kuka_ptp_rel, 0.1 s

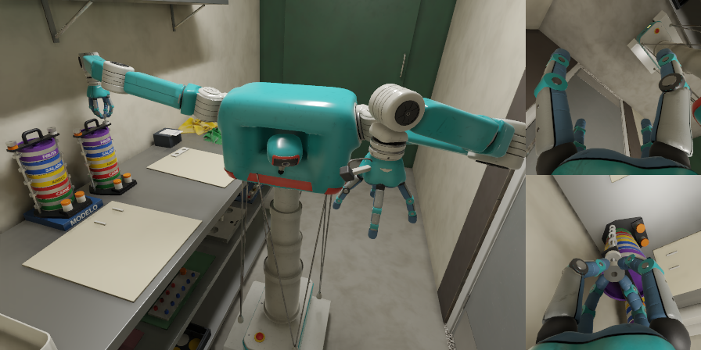R joints 92 89 103 55 -108 -93 -143, -20 -819 309, 1 1 -100, 95 32 2, 21, tips 0 -16 123, 17 0 123, 0 19 123, -17 0 123. L joints 79 69 -48 110 -75 108 -28, 407 278 341, 0 0 -100, 0 -100 0, 126, tips 0 73 123, 73 0 123, 0 -73 123, -73 0 123. Torso joints 478. Base. Camera 959 226 696, -83 -28 -47, -32 95 0

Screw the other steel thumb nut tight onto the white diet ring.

R: PTP_REL {A1 -0.54, A2 0.28, A3 1.62, A4 -0.31, A5 -0.55, A6 0.85, A7 0.31}
R: GRIP(6.0)
L: PTP_REL {A1 0.15, A2 -0.15, A3 -0.03, A4 0.07, A5 0.04, A6 0.07, A7 0.25}
